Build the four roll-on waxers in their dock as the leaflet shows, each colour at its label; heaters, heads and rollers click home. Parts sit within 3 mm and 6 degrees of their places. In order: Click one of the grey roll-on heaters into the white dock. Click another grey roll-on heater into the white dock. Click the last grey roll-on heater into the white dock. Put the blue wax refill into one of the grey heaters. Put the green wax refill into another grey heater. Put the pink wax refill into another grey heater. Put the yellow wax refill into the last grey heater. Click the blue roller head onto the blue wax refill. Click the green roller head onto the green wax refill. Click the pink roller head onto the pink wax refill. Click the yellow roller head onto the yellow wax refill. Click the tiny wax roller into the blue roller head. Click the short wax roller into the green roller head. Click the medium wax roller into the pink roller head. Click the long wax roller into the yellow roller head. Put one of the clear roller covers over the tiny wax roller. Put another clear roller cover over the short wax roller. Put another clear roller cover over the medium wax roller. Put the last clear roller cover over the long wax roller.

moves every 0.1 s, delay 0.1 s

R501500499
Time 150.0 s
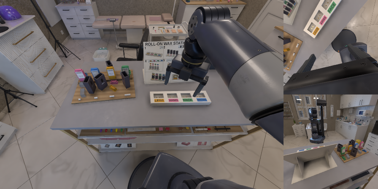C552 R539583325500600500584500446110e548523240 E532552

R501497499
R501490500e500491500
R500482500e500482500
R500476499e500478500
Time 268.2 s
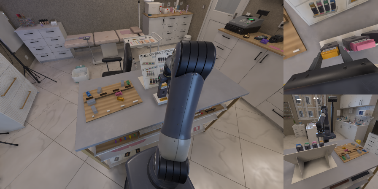C547 R542640399495599516595500532066e534537318 E482548

hold
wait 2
R500489499
R499477499
R493464500501500500500
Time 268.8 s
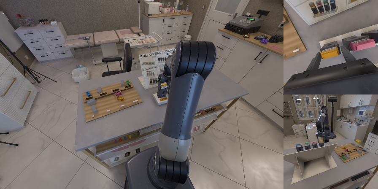C547 R542637399495599516595500532067e533536315 E482548

R483460501502499501500
R464474502503498501500
R447494504504497501500
R439507506504496502500
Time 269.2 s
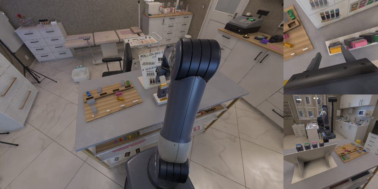C547 R530625400493598520594499534067e528533311 E482548

R439513506504496503500
R440515506505496503500
R438515505505496502500
R438515505505496502500
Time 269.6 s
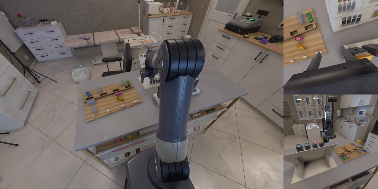C547 R500631403489596526592499540067e519535313 E482548

R438515505505496503500
R438514504505496503500
R438514504505496503500
R438514504505496503500
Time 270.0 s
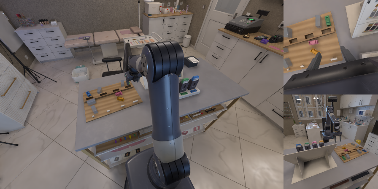C547 R476637405485594531589499545067e509539318 E482548

R439514504504496503500
R439513504504496503500
R438512504505496503500
R438512503505496503500
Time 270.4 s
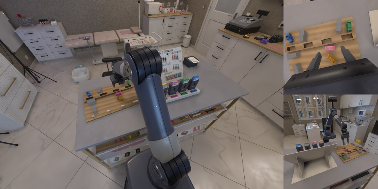C547 R449643407480591536587499550067e496547323 E482548

R439512503505496504500
R440512503504496504500
R439512502504496503500
R438512502505497503500
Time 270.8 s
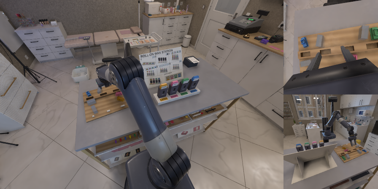C547 R422649409474588540584500555067e482558327 E482548

R439511502505497504500
R445510502504496504500
R452510502503497503500
R461511501503497502500
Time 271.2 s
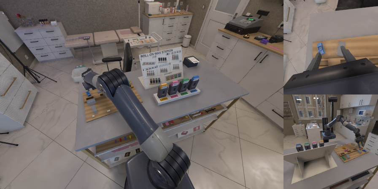C547 R394655410468584544581500559067e470573329 E482548

R471511501503498502500
R484512501
R494512500
R500506500
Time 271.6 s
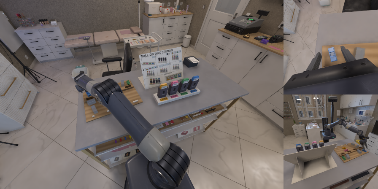C547 R386660410466582546580500561067e465582329 E482548

R502502500
hold
hold
hold
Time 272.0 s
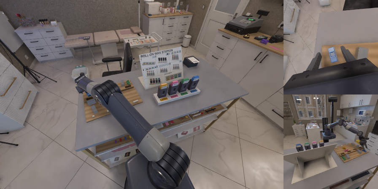C547 R386661410466582546580500561067e464583330 E482548

hold
R502498499
hold
R502498499
hold
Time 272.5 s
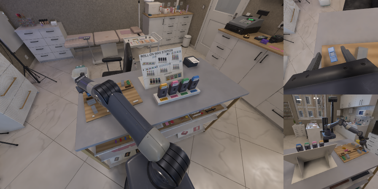C547 R386661410466582546580500561067e465582330 E482548

hold
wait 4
R501500500500499500469
R501502499
R501503499
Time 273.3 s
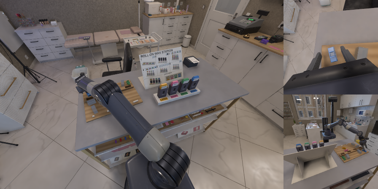C547 R386662410465582545579500561057e465583330 E482548

R501504499
R501504500
R501504500
R501504499
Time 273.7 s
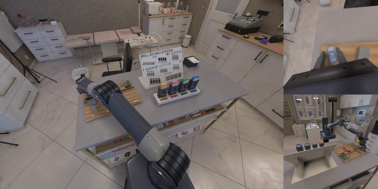C547 R386664410465582545579500561036e464584330 E482548

R501505499
R501505499
R501504500
R501504500
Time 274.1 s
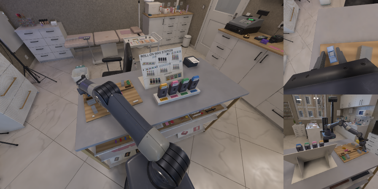C547 R386666410465582545579500561036e464585330 E482548

R502505499
R502504499
R501502500
hold
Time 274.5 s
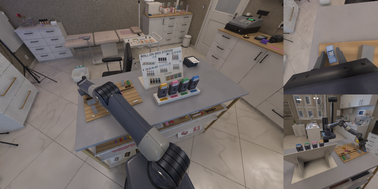C547 R386669410465582545579500561036e464586331 E482548

R501499499
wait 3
R501498500500500501464
hold
R502499499500500500500
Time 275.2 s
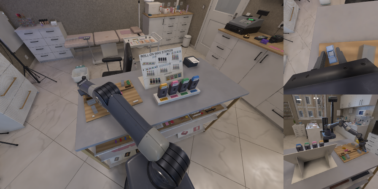C547 R386669410465582545579500561030e464586331 E482548

hold
R501499499
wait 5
R501500499
hold
hold
R501488499
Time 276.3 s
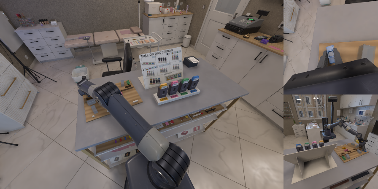C547 R386669410465582545579500561021e464586331 E482548

R503476498
R514469494500501500500
R529470491500504500500
R546475496500508500500
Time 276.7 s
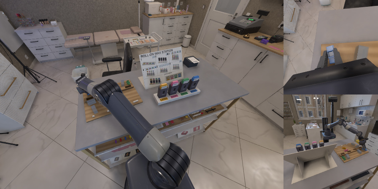C547 R390659408466582546580500560021e468574328 E482548

R559482502500511500500
R566486509500514500500
R566488512500515500500
R566489515500516499500
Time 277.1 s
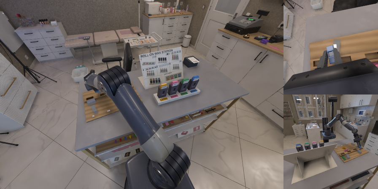C547 R414652410474582551589500545021e480559326 E482548

R566489516500516499500
R567489516500516500500
R566490515500516500500
R566490514500516499500
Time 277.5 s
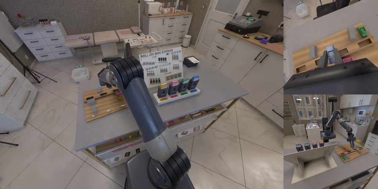C547 R442647417486582556597501523021e492551326 E482548

R565490512500516499500
R566489511500516500500
R567489510500516500500
R567489509500516500500
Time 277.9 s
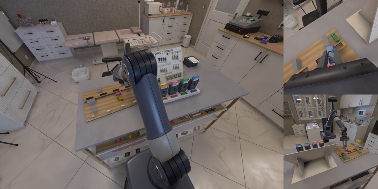C547 R474643422501582557600500497021e503546325 E482548

R566490508500516500500
R566490507500515499500
R567489506500516499500
R567489505500516500500
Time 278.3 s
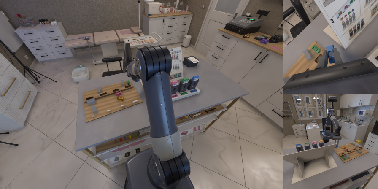C547 R503639426515582555596500474021e512543325 E482548

R567489504500516500500
R567489502500516500500
R566489501500517499500
R565489500500517499500
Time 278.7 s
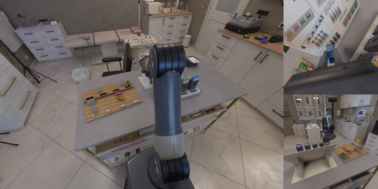C547 R532634427528582550587500451021e522542325 E482548

R566489500500517500500
R567489499500517500500
R566489498500517499500
R566489496501517499500
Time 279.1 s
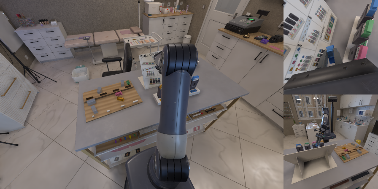C547 R557630427538582542574500433021e531543327 E482548

R565489495501517500500
R565488494500517500500
R565488494500518499500
R560490494500517499500
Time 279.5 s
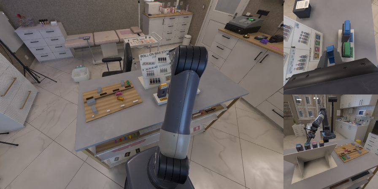C547 R585626425547582531555500416021e541547330 E482548

R553493494500515500500
R544496494500512500500
R536499494500510499500
R521504496500507499500
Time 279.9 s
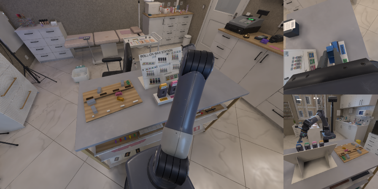C547 R607623422553582521536500407021e549552333 E482548

R508509498
R502507499
hold
hold
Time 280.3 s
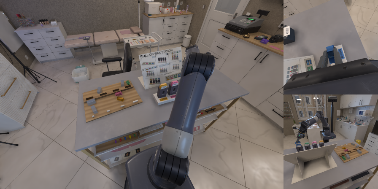C547 R611626422554582518532500405021e550554335 E482548

R499499499
hold
hold
R499499499
R498499499
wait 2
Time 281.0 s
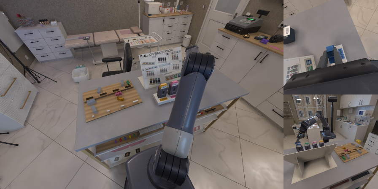C547 R610626422554582518532500405021e550554335 E482548

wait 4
R500501499
R501503499
R501504499
R501504498500499500500
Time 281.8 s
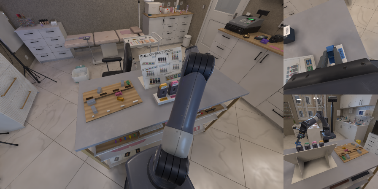C547 R610628422554582518532500405021e550554335 E482548

R500505498
R500505499
R500505500
R500505499
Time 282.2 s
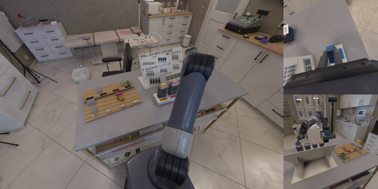C547 R611630422554582519533500406021e550555335 E482548

R500505499
R500506499
R500508499
R500510499
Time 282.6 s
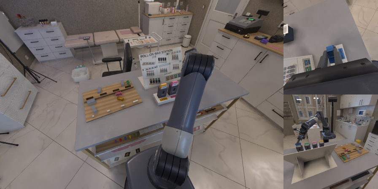C547 R611631422555582519533500406021e550555336 E482548

R500512499
R500514499
R500515499
R501512499
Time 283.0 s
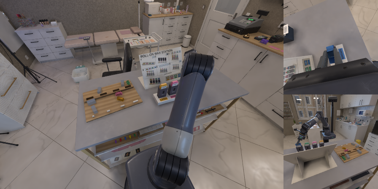C547 R611632422555581519533500406021e550555336 E482548

hold
R500509499
R500506499
R500504499
R500501499
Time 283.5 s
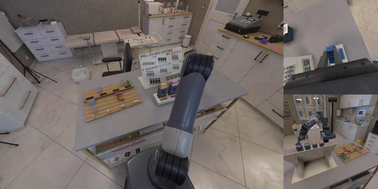C547 R611632422555581519533500406021e550555336 E482548

R500500499
R500500498500500501500
hold
hold
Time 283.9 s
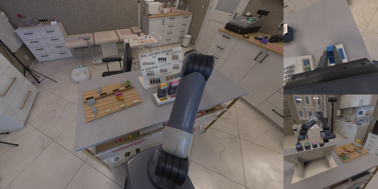C547 R611632422554582519533500406021e550555336 E482548

R500500499500500501514
hold
hold
hold
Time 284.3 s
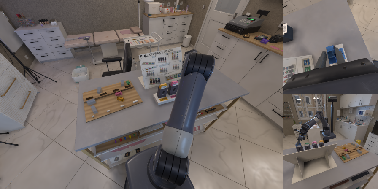C547 R611633422554582519533501406035e551555335 E482548

hold
hold
R498489499
R495477500500498500500
R484467501499494500500
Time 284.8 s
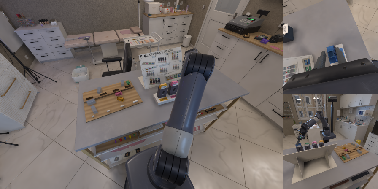C547 R610628422554582520534500406035e550554334 E482548

R471466502499491501500
R454474504499486502500
R443486504499482503500
R436496504498480503500
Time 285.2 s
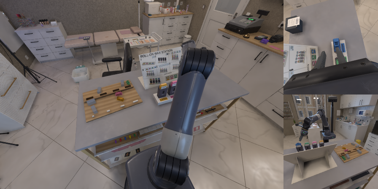C547 R592617424547584529552500415035e542546328 E482548

R435503502498480503500
R436507500498480503500
R436509498498480502500
R437509498498480502500
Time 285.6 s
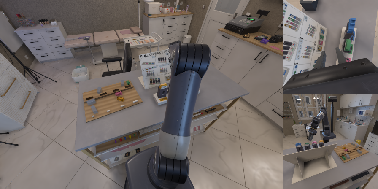C547 R561620425532586539577499437035e533541323 E482548

R435509498497480503500
R436509498497480502500
R437509498497480502500
R436509499497480502500
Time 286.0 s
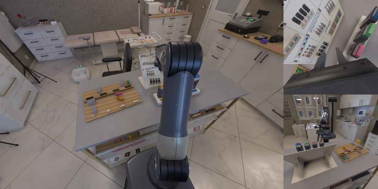C547 R536624424519589542591499459035e526539321 E482548

R437509501497480502500
R436509504497479501500
R437508508497479501500
R438509512496479501500
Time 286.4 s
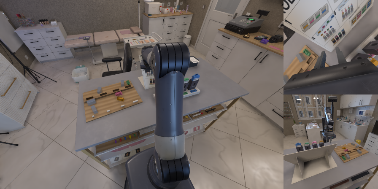C547 R508628426505591542599499489035e518542324 E482548

R440509517496479501500
R443511523497479500500
R446515527497480500500
R452524527497482500500
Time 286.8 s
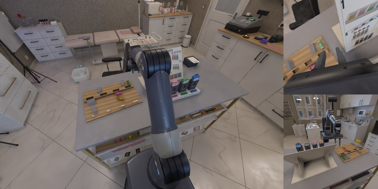C547 R483633436493593536598499520035e509554336 E482548

R460533524498484500500
R472540517499488500500
R483542510500492500500
R492538505
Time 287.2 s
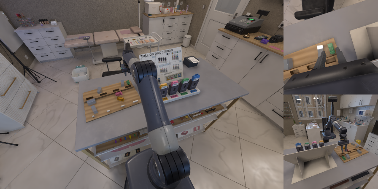C547 R470650444488594532592499538035e502571347 E482548

R497532503500498501500
R500524501
R501516500
R501507499
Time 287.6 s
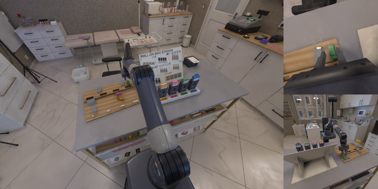C547 R469662445486594531592500540035e501577350 E482548

hold
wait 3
R501499499
R502499499
hold
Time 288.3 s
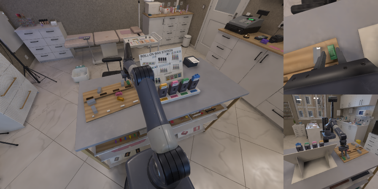C547 R469662445486594531592500540035e501577350 E482548

hold
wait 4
R501500498
R501502497
R501503496
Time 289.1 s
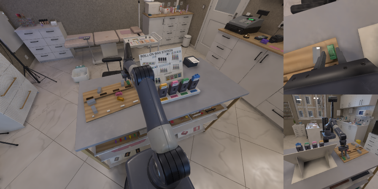C547 R469662444486594531592500540035e502577350 E482548

R501504497
R501504499
R501505500
R501505500
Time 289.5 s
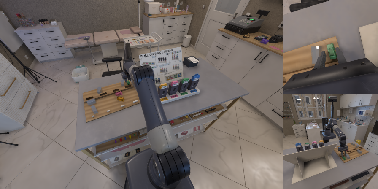C547 R469664444486594531592500540035e501577350 E482548

R501505499
R501505499
R500505499
R500505499
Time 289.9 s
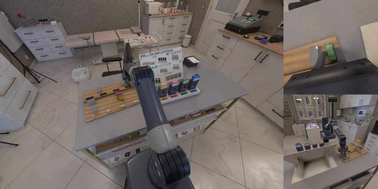C547 R469668444486594531592500540035e501578351 E482548

R500504499501501500500
R501504499
R501503500500500500500
hold
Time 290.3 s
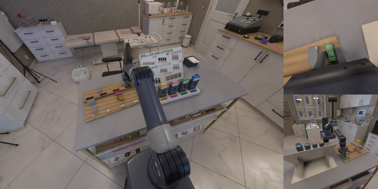C547 R469669444487594532592500539035e501579351 E482548

hold
hold
R501499499500500500465
hold
hold
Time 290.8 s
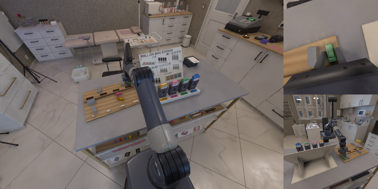C547 R469669444487594532592500539022e501579351 E482548

R500499499
hold
hold
hold
hold
